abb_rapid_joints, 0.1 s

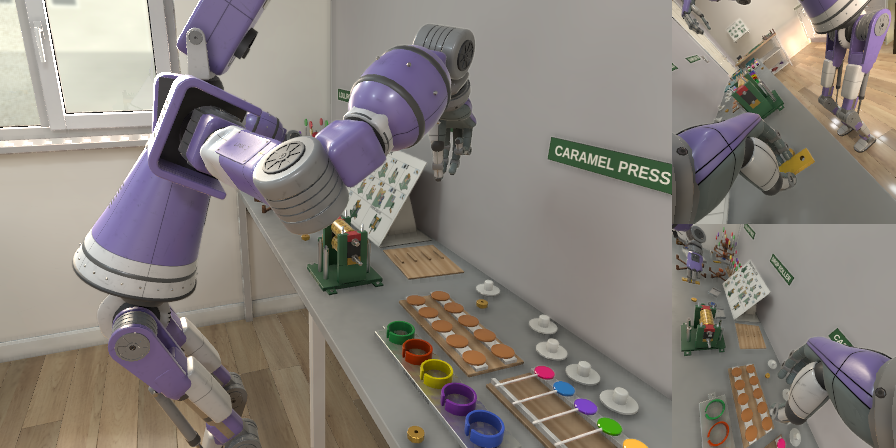R joints 85 81 -31 106 105 -86 -14, 422 -348 393, 0 0 -100, 76 65 0, 37, tips 15 21 124, 23 73 125, 6 73 125, -10 40 66. L joints 102 80 -108 83 132 -69 -107, 368 410 92, 0 0 -100, 4 100 0, 17, tips 15 -30 124, 23 -62 125, 6 -62 125, -10 -42 56. Torso joints 470. Base. Camera -46 -1039 592, 34 87 -35, 93 -36 1
T_ROB_R: MoveAbsJ [84.5,81.4,-31.4,105.8,104.9,-86.2,-13.9], vmax, fine, tool0;
T_ROB_R: g_MoveTo 37.2;
T_ROB_R: Set_thumb [14.6,20.9,124.3];
T_ROB_R: Set_index [23.5,73.2,125.3];
T_ROB_R: Set_middle [5.8,73.0,124.8];
T_ROB_R: Set_ring [-9.8,40.3,66.0];
T_ROB_L: MoveAbsJ [101.8,80.1,-107.6,82.8,132.1,-68.9,-107.0], vmax, fine, tool0;
T_ROB_L: g_MoveTo 16.9;
T_ROB_L: Set_thumb [15.4,-29.7,124.3];
T_ROB_L: Set_index [23.3,-61.7,125.3];
T_ROB_L: Set_middle [5.7,-61.5,125.4];
T_ROB_L: Set_ring [-10.0,-42.0,55.9];
Set_torso [470.2];
Set_base [0.0,0.0,0.0];

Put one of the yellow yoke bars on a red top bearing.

T_ROB_R: MoveAbsJ [85.9,81.8,-33.2,105.8,105.2,-85.6,-14.0], vmax, fine, tool0;
T_ROB_R: g_MoveTo 37.5;
T_ROB_R: Set_thumb [14.7,21.2,124.3];
T_ROB_R: Set_index [23.4,72.5,125.2];
T_ROB_R: Set_middle [5.8,73.5,124.9];
T_ROB_R: Set_ring [-9.8,40.2,65.8];
T_ROB_L: MoveAbsJ [104.6,80.5,-105.2,94.7,127.2,-65.4,-93.4], vmax, fine, tool0;
T_ROB_L: g_MoveTo 2.0;
T_ROB_L: Set_thumb [17.0,-46.3,118.7];
T_ROB_L: Set_index [22.1,-53.2,122.4];
T_ROB_L: Set_middle [5.4,-53.4,122.2];
T_ROB_L: Set_ring [-10.0,-42.1,55.7];
